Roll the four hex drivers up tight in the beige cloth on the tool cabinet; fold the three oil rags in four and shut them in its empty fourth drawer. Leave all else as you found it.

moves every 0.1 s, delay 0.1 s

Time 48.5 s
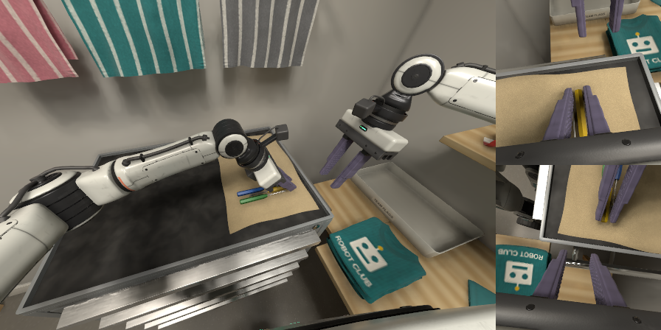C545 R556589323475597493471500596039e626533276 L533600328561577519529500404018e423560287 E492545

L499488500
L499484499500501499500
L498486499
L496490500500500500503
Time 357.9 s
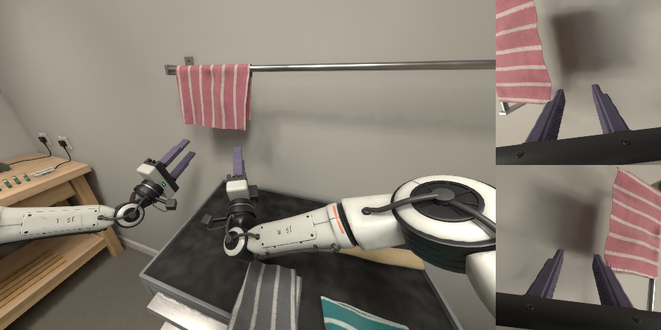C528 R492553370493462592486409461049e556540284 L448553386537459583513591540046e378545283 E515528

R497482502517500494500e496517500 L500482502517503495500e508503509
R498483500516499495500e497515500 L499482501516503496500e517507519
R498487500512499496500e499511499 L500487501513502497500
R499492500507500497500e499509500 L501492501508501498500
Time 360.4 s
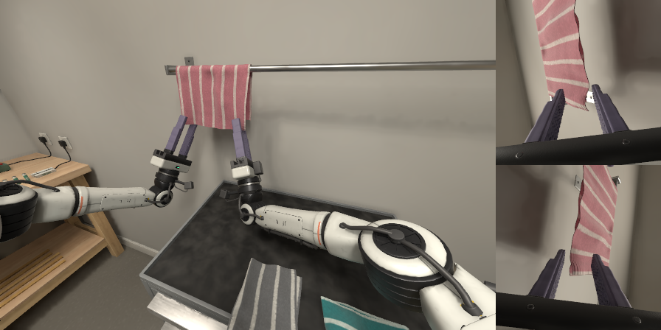C528 R492532378483425564473441424045e551554283 L450532391533420551527560576046e395550299 E515528

hold
L501500500500500500500
R500500500500500500494 L500500500
L500500500500500500493
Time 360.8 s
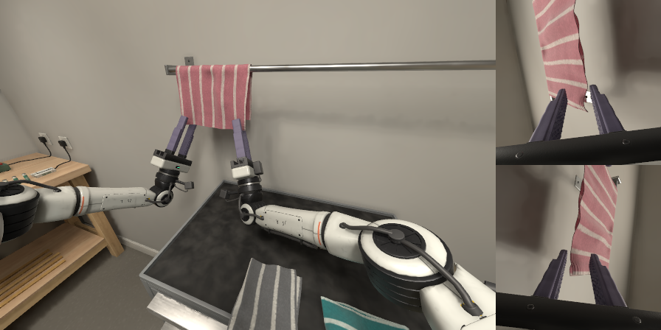C528 R492532378483425564473441424032e551554283 L450532391533420550527559576039e395550300 E515528

hold
hold
hold
R500500500500500500493 L500500500500500500493
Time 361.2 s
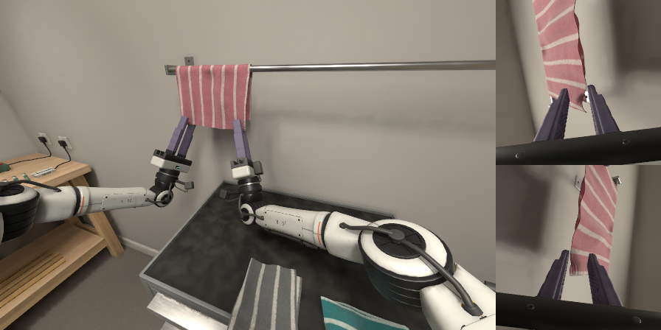C528 R492532378483425564473441424032e551554283 L450532391533420550527559576032e395550300 E515528

hold
R500500500500500500493 L500500500500500500493
hold
hold
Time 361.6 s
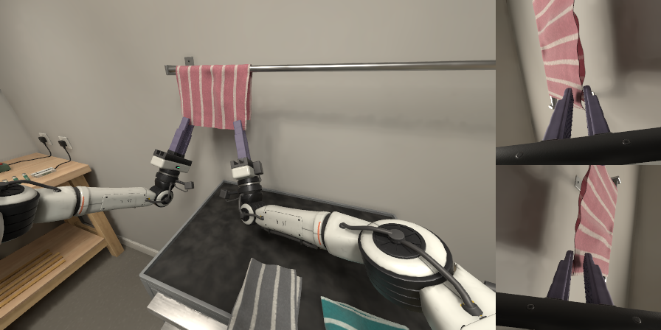C528 R492532378483425564473441424018e551554283 L450532391533420550527559576018e395550300 E515528

hold
R500500500500500500493 L500500500500500500493
hold
R500500500500500500496 L500500500500500500496
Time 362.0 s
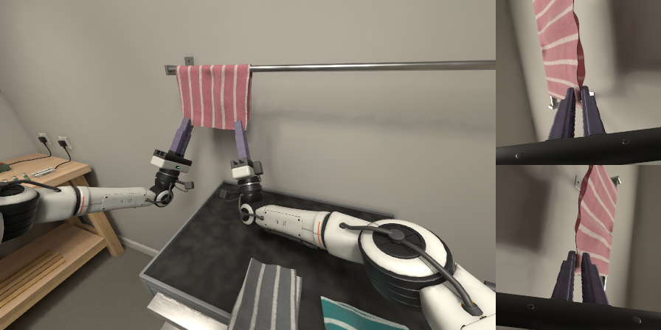C528 R492532378483425564473441424011e551554283 L450532391533420550527559576011e395550300 E515528

hold
R500500500500500500497 L500500500500500500497
hold
hold
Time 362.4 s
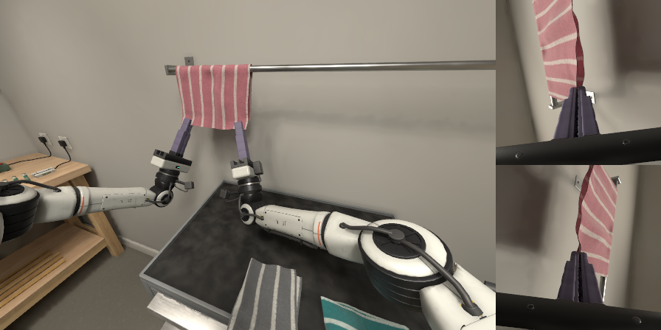C528 R492532378483425564473441424002e551554283 L450532391533420550527559576002e395550300 E515528

hold
hold
R500500500501500500504 L500500500500500500504
hold
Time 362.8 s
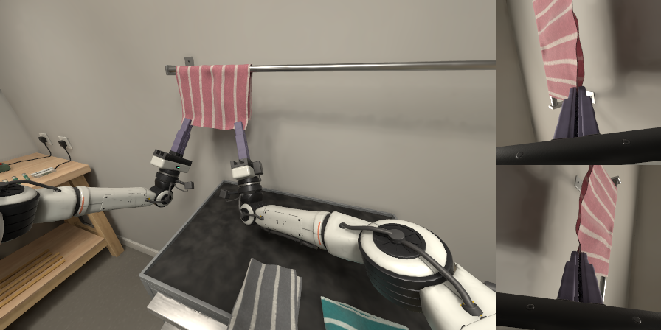C528 R492532378483425563473442423002e551555283 L450532391533420550527559576002e395550300 E515528

hold
hold
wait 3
R500501499497500501500 L500501500497500501500
R501503498494500502500 L500502500494500502500
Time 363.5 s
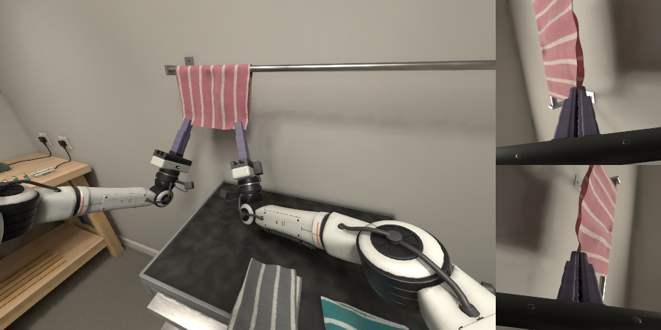C528 R492532378483425564473441424002e551554283 L450533391533420551527560576002e395549299 E515528

R501504497490500503500 L499503499490500504500
R501506496486500505500 L499506498486500505500
R500507495484500506500 L499506497484500506500
R500507495483500505500 L500506497483500506500
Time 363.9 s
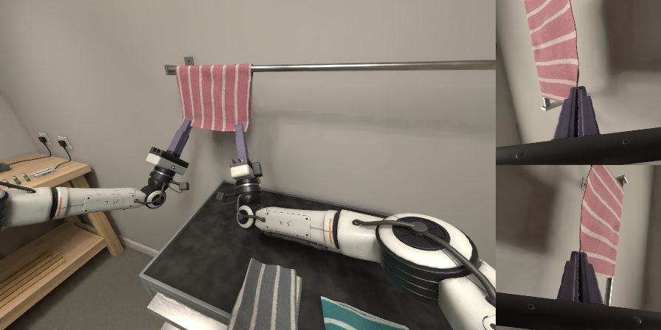C528 R493535376487436576477427435002e560551284 L450535390537433564523573564002e385545291 E515528

R501506495483500505500 L500505498483500506500
R501506495483500506500e514490499 L500505497483500506500
R501505495484500506500e509489500 L500505497483500506500
R501504495484500506500 L500505497483500506500e485495476
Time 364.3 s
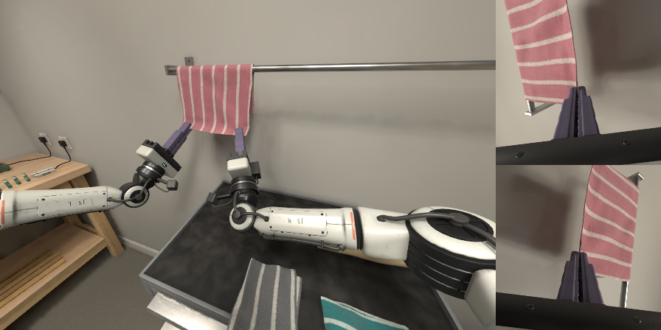C528 R493537374492457590484411457002e566547284 L450537389541455579515589543002e376542279 E515528

R501504496483500506500 L500504497483500506500
R503502496483500506500 L500503496484500506500
R502503496485500506500 L500503496485500506500
R502502497486501505500 L500502497486500505500
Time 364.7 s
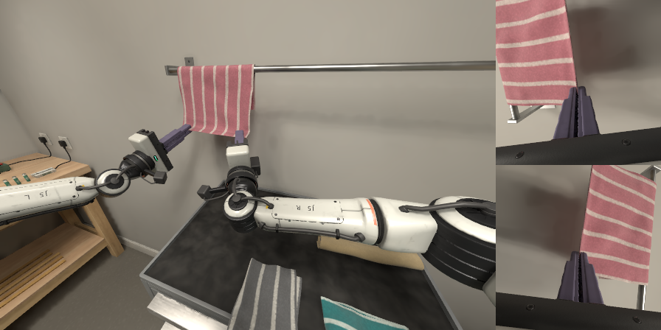C528 R494539372494481598493402480002e569543283 L450539387544479587507598520002e371541271 E515528

R502502497487501504500 L500502497487500505500
R502501496488500504500 L501502496488500504500
R502501496489500504500 L501501496488500504500
R502501496489500504500 L501502497488500504500e501481497
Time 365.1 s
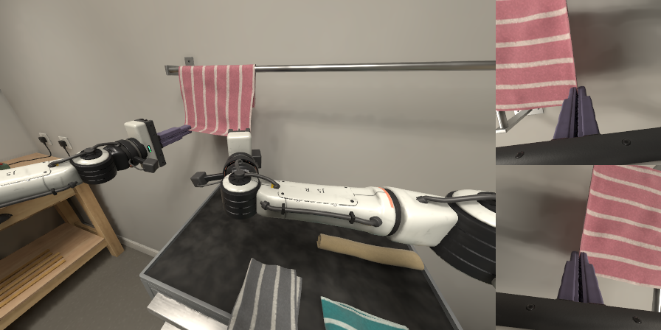C528 R494539370495497600498400497002e570541283 L450539386545497589501600503002e370539269 E515528

R502500496488500505500 L501502497488500504500
R501499495487500505500 L499499496487499505500
R502499494486501505500 L500498494485500506500
R502498493484501505500 L501499493483500506500
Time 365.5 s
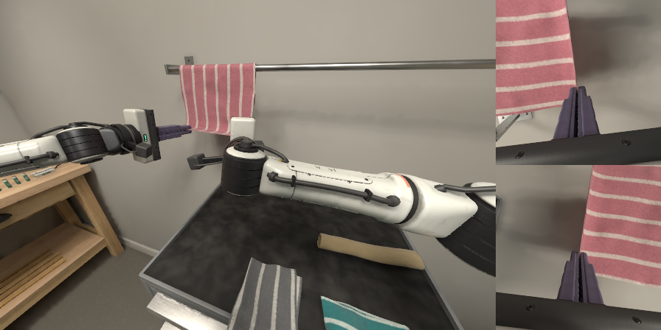C528 R495539368494518598506402518002e570537283 L451538384545518588494598482002e372527268 E515528

R503497493483500506500 L501498493483500506500e508478504
R503495492483500506500 L502496492483500506500e509480506
R503494490484501506500 L502495490483500506500e511480508
R502494488484501505500 L502494488483500506500e513480510
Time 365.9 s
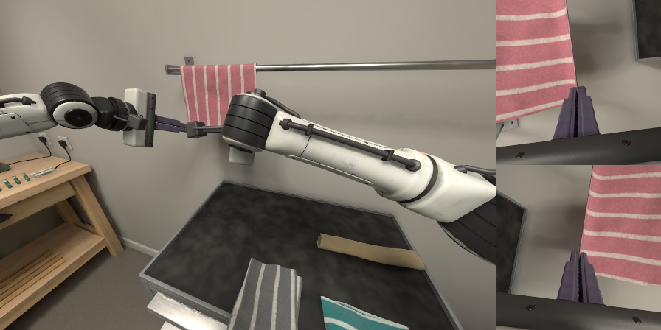C528 R495537364492541591514410542002e569532282 L451537380542544579486590458002e376518270 E515528

R503493485484501505500 L503493484483500506500e513482510
R503491481484500506500 L503491480484500506500e513484509
R502489474485500506500 L502489475485500505500e511487507
R502487469485500505500 L502487469485500505500e510490507
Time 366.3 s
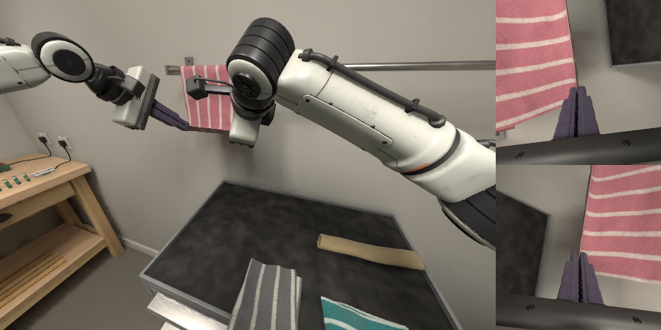C528 R497534357487561578522425562002e568527282 L452533372538565566478575438002e381511274 E515528

R502486465485500505500 L502486465485500506500e511490508
R503486464485500505500 L502487464485500506500e512490509
R503487464486500504500e499482495 L503487464485500505500
R503487465487501504500e504477492 L503488465486499505500
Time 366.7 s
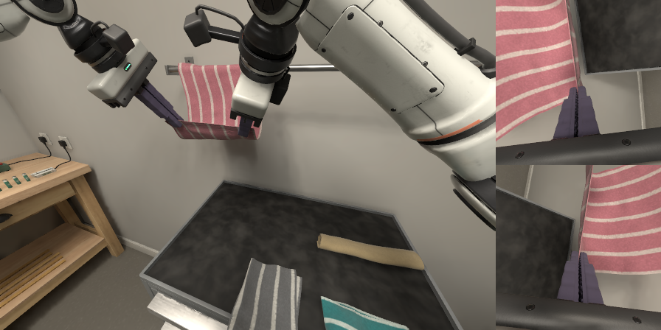C528 R498528341482576563526442577002e567521280 L454527357532581549473558423002e386507277 E515528

R503487464488501504500e509475489 L502487464488499505500
R503486462489500504500e511474487 L502487462489500504500
R503486461489500503500e512474485 L502487461490500503500
R503487461489500503500e512476485 L503487461490500504500
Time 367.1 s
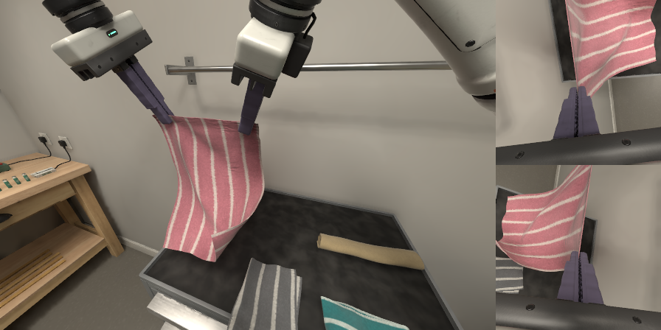C528 R499522325478584549530458585002e572509274 L455521341527590534470542414002e389500275 E515528

R505489464489500504500e513479485 L505488464489500504500
R508490468489500504500e515481484 L508490469489500504500
R512492476490499503500e515485485 L512493477490500503500
R516495483491500503500e516491488 L516495483492500503500
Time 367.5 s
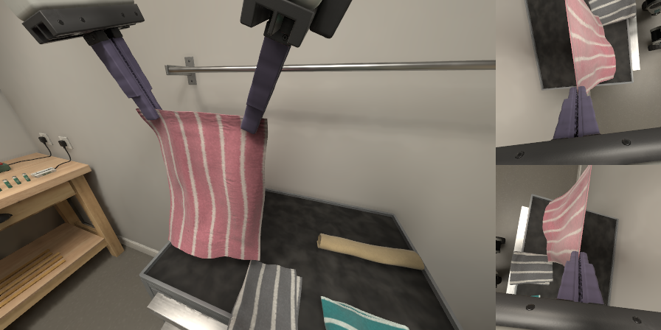C528 R501517311474589537532471590002e577502269 L457517327522595522469528409002e393495274 E515528

R523497489493500503500e522495488 L523497488494500502500
R530498492496500501500e526497486 L530498492496500501500
R533499497e526497484 L533499498
R531499504501500499500e522500487 L531500505501500500500
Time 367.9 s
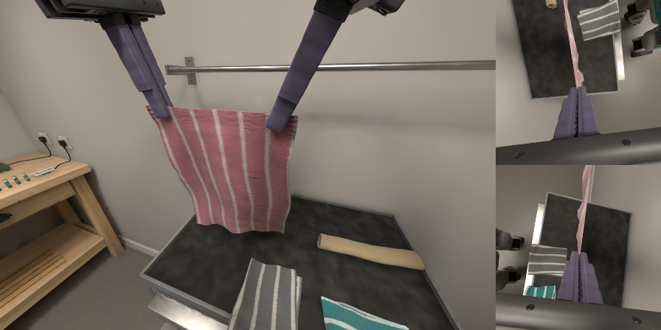C528 R513516305471591528532481593002e589499262 L469515321519597512468518407002e405488277 E515528

R523500509 L522500509502500499500
R514501509501500499500 L513501509
R506501507 L506501506501500499500
hold
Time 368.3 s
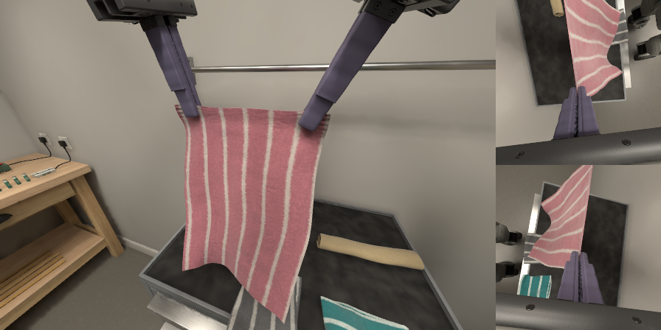C528 R521516309471591530532480593002e593500260 L478515324520597514468520407002e410487279 E515528

hold
hold
hold
hold
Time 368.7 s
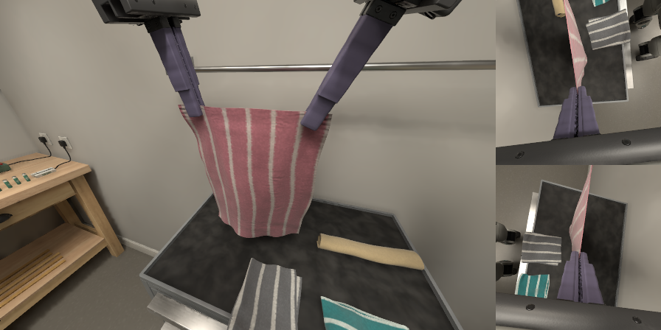C528 R522516309471591530532480592002e593501260 L478515324520597515468520407002e409487279 E515528

hold
hold
hold
hold
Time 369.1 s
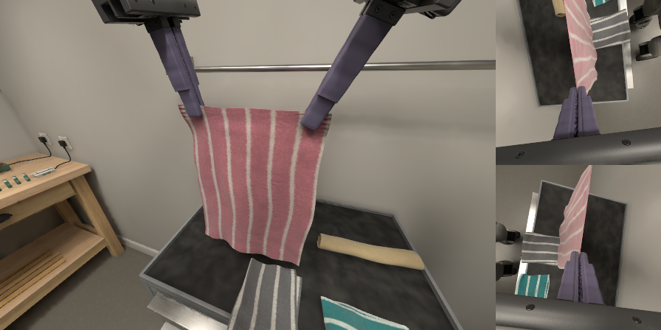C528 R522516309471591530532480592002e593500260 L478515324520597515468520407002e409487279 E515528

hold
hold
hold
hold
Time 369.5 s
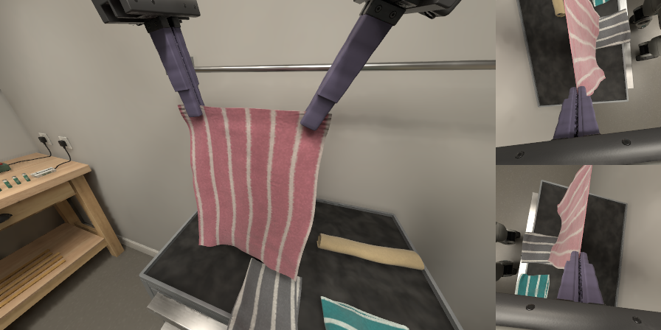C528 R522516309471591530532480592002e593500260 L478515324520597515468520407002e409487279 E515528

hold
hold
hold
hold
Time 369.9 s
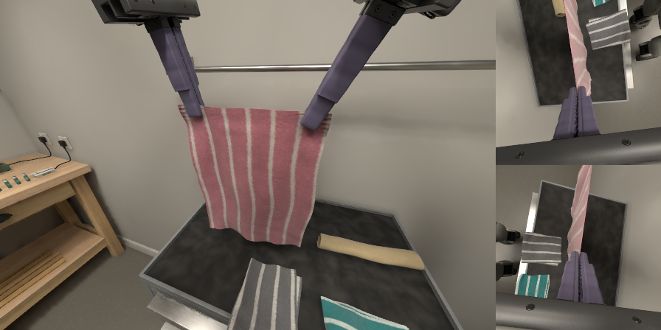C528 R522516309471591530532480592002e593500260 L478515324520597515468520407002e409487279 E515528

hold
hold
hold
hold
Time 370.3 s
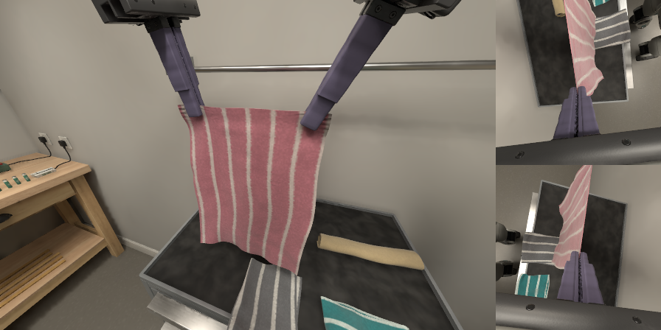C528 R522516309471591530532480592002e593500260 L478515324520597515468520407002e409487279 E515528

hold
hold
hold
hold
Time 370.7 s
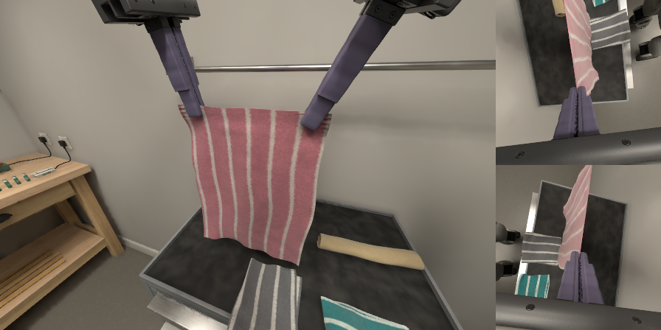C528 R522516309471591530532480592002e593500260 L478515324520597515468520407002e409487279 E515528

hold
hold
hold
hold
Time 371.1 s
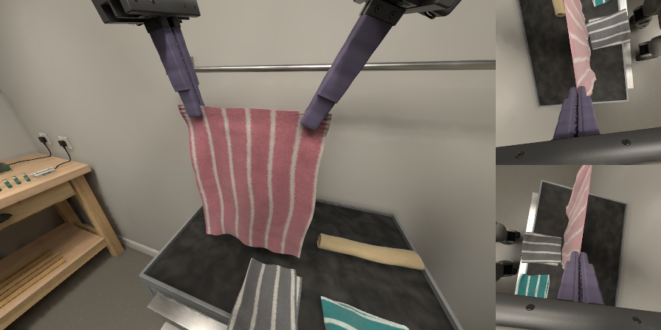C528 R522516309471591530532480592002e593500260 L478515324520597515468520407002e409487279 E515528

hold
hold
hold
hold
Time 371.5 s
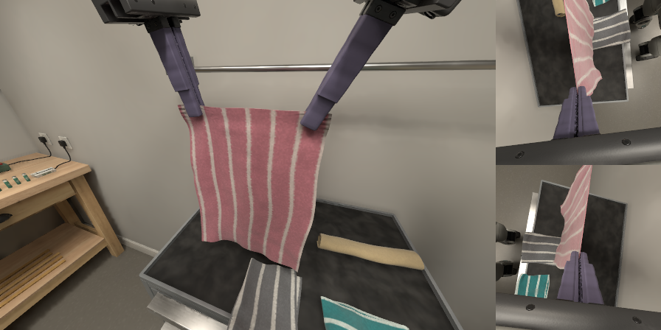C528 R522516309471591530532480592002e593500260 L478515324520597515468520407002e409487279 E515528

hold
hold
hold
hold
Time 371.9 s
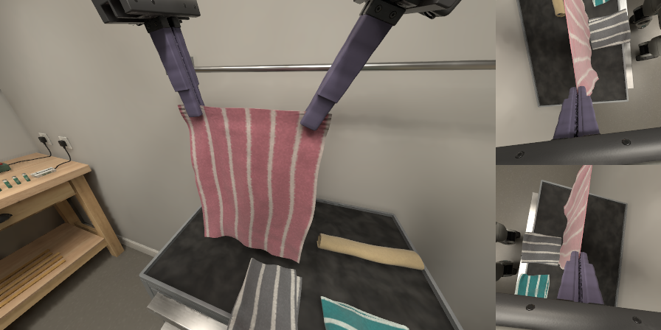C528 R522516309471591530532480592002e593500260 L478515324520597515468520407002e409487279 E515528

hold
hold
R501502502 L501502503
R502506505501500500500 L502506506501500500500
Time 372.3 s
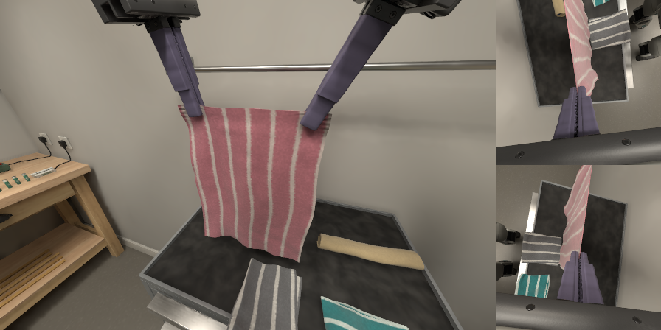C528 R522516309471591530532480592002e593500260 L478515324520597515468520407002e409487279 E515528

R504513511502500499500 L503513511502500499500
R506518515503500499500 L504518514503500499500
R506520517503500499500 L505520516503500499500
R507520517503500499500 L506520517503500499500
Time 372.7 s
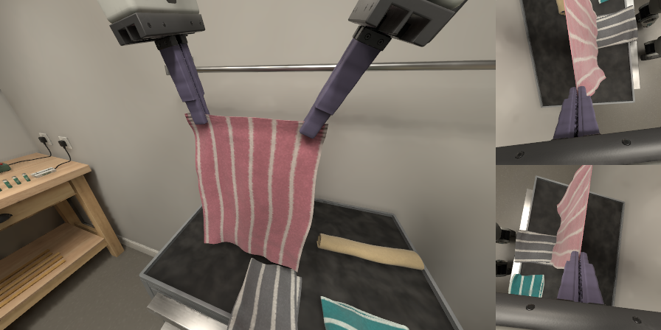C528 R524522314472590533532476592002e596505262 L479521330521596518468524408002e408490282 E515528

R507519517503500499500 L506519518504500499500
R506519517503500498500 L506519517504501499500e498505504
R506519517504500498500 L506519517504500498500
R507519517504500499500e508509500 L506519518504500498500
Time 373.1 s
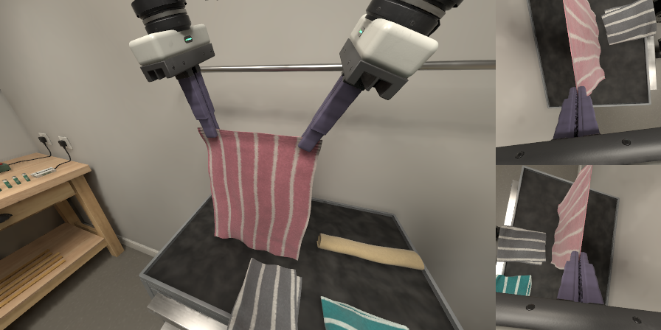C528 R526530322474589537531471590002e598510263 L482530337523595523468529410002e407493284 E515528

R507518518504500499500 L507519518504500499500
R507518518504500499500 L507518519504500499500
R507518518504500499500 L506518519504500498500
R507518519504500498500 L506518518504500498500
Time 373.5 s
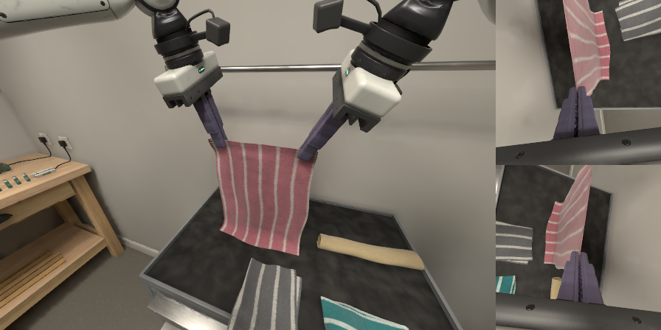C528 R529538329475587542531466589002e601514264 L485538344524593527469534411002e407495287 E515528

R507518518504500498500 L506518518504500499500
R507519518504500499500 L506518518504500499500e502505505
R507519518504500499500 L507518518504500498500e502504505
R507518518503500499500 L507518519504500498500
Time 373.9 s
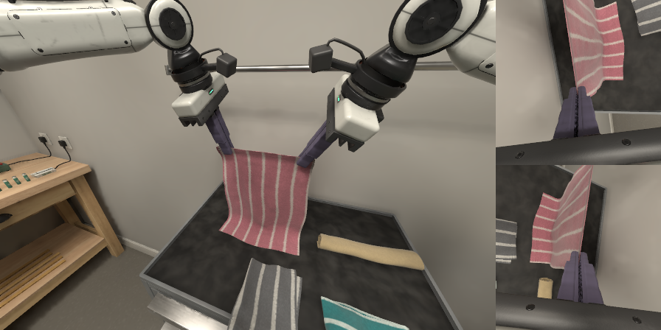C528 R532547338477585548530460587002e603520265 L488547353527590533469541414002e408499291 E515528

R507518520503500499500 L507518520503500499500
R508518522503501499500 L507519522503500499500
R509519522503500499500 L508519523503500499500
R508519522503500499500 L508518522503499499500
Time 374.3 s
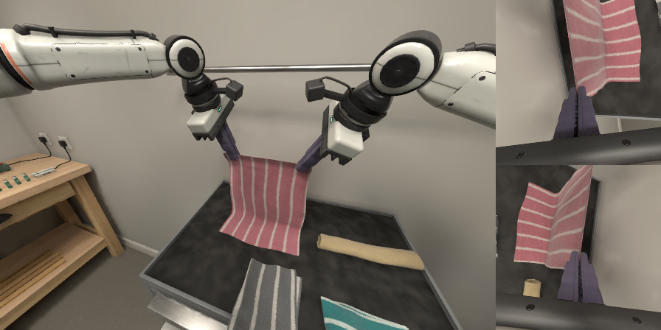C528 R535555347478583551529456585002e603526267 L491555363528588537470545416002e411503295 E515528

R508519521503500499500 L507518520503499499500
R507518518503500499500e500507502 L506518519504500499500e507506506
R505518515503500499500 L505519515e505505505
R504518511503500499500 L504518511503500499500e502506505
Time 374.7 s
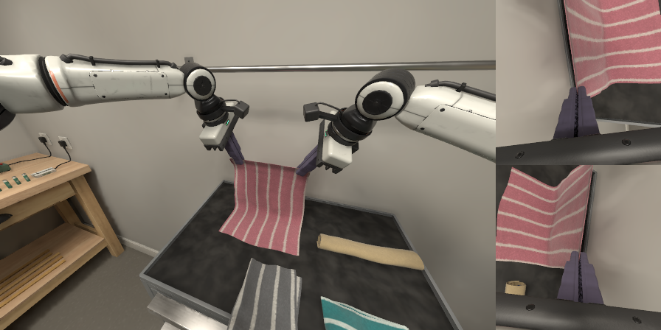C528 R538563355479582554528452583002e603529268 L494562370529587540471548417002e414505298 E515528

R502520503 L501520504e499507504
R499521496499501500500 L498521497499500500500e497506502
R496521489497501501500 L496521489497500501500
R495521483496500501500 L494521483496500502500
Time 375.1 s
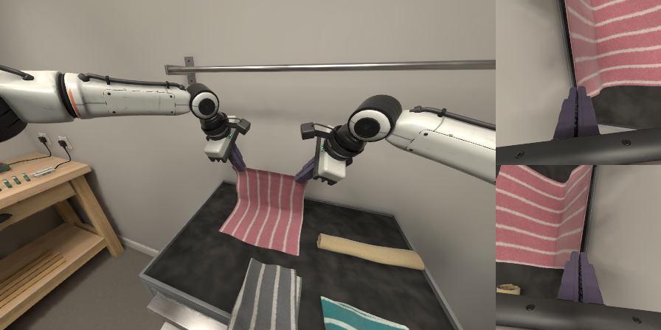C528 R539572357480581555529451582002e604533268 L495571373530586542471550418002e414508300 E515528

R494521480495500502500 L493520480495500502500
R493519480494500502500 L492519480495500502500
R493518480494500502500 L492518480494500502500
R493517479494500502500 L492517479494500502500e495501498
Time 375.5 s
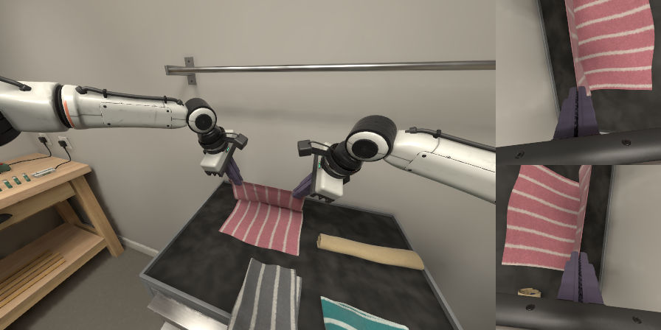C528 R536580349478584550530457585002e606537267 L492580365527589536470543415002e411510300 E515528

R493516478494500502500 L492516478494500502500e495500497
R493514478495500501500 L492514479495500502500
R494510482496500501500 L493510484496500502500
R496506489497500501500 L496506489497500501500
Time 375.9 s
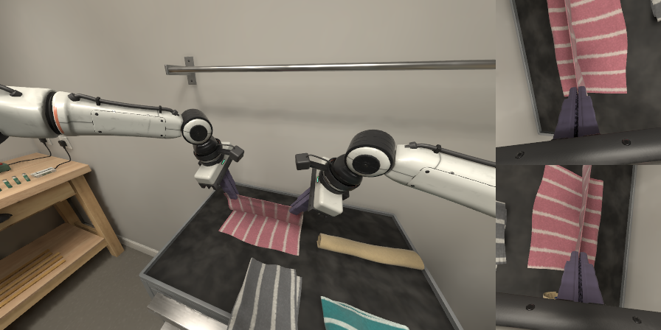C528 R532588339476587542531466589002e608540265 L488588354525593528469535412002e408510298 E515528

R499502495
hold
L500500500
hold
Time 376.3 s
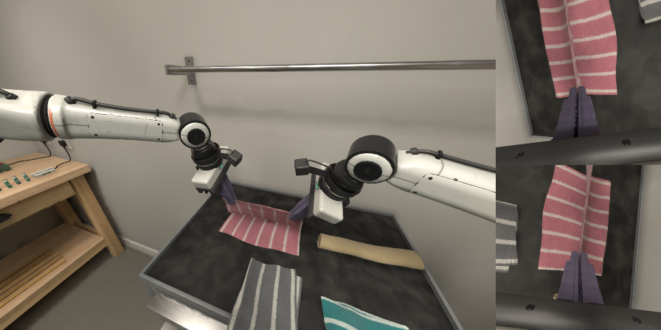C528 R532589337475588541531468589002e609540265 L488589352524594526469533411002e407510298 E515528

R500501500
R500504499499500500500 L499503499499500501500
R500507498 L499507498
R499513496498500501500 L498514496498500501500
R499519494497500501500 L498519494497500501500e498514506
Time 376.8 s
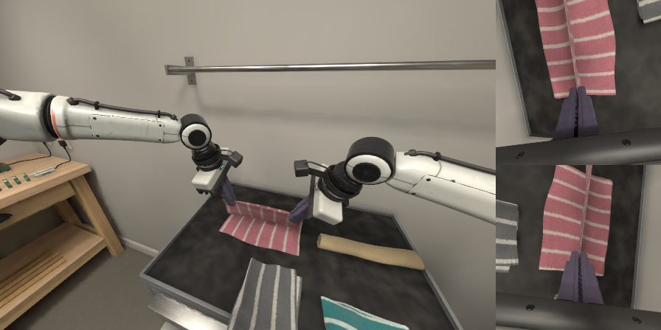C528 R532591336475588540531469590002e609542265 L487591352523594525468531410002e408512299 E515528

R499520493496500501500 L498520494497500501500
R498518494496500501500 L497519494497500502500
R498516494497500501500e500504500 L497517494497500502500
R499514494498500501500 L498515495497500501500
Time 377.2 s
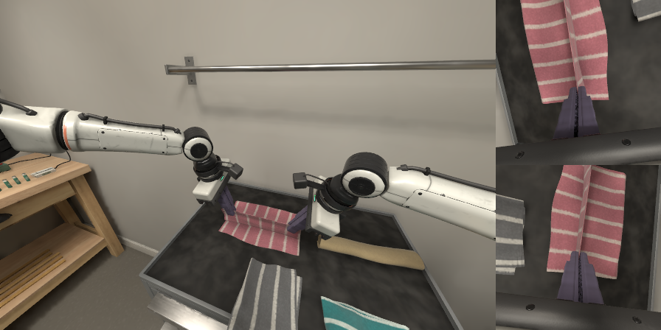C528 R531599334473590535532474591002e609545265 L487598349522595521468527409002e407516301 E515528

R499513494498500501500 L498513495498500501500
R499512494497500501500 L497513495498500501500
R499511494 L498512495498500501500
R499510495498500500500 L498510495498500501500
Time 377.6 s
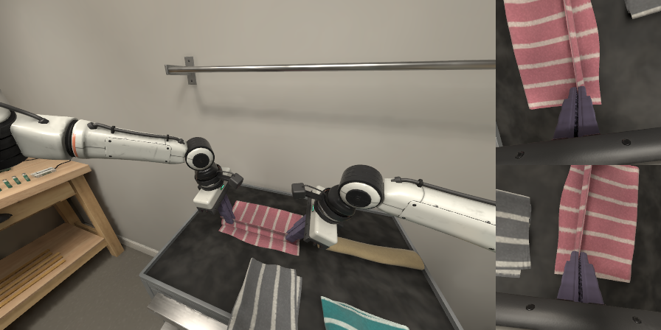C528 R530605331471590532532478592002e609547264 L486605347521596517467523408002e408519303 E515528

R500507496498500500500 L498507496498500501500
R500504497499500500532 L498504498499500500532
hold
hold
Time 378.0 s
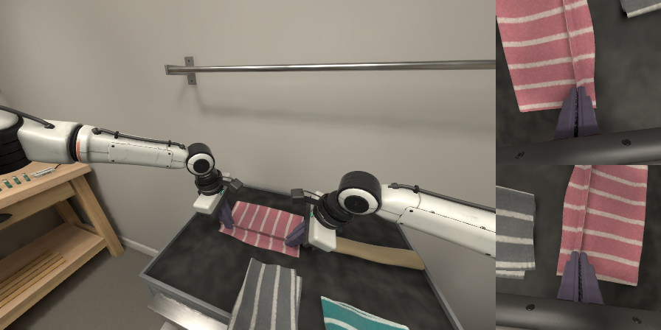C528 R530608329471591531532479592002e609549264 L485608345520597515467521408002e408520303 E515528

hold
hold
hold
R500500500
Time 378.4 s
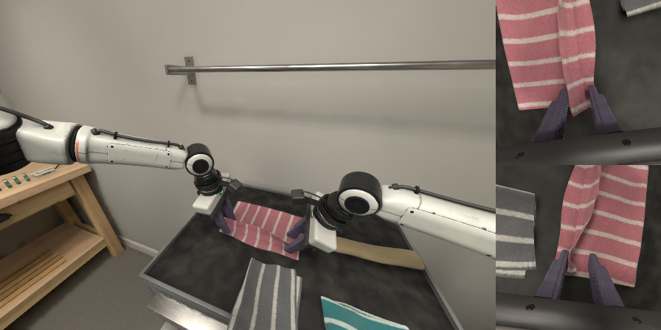C528 R530608329471591530532479592034e609548264 L485608345520597515467521408034e408520303 E515528

hold
hold
R500498500499500500500 L500498500499500501500
R500495500 L500495499
